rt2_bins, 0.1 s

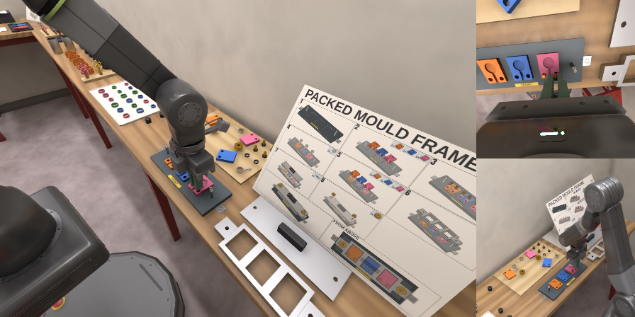R 404 -181 52, 0 0 -100, -15 -99 0, 8. Camera 193 -479 482, 57 44 -69, 63 -78 2

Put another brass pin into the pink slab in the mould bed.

0 128 128 125 128 128 128 255
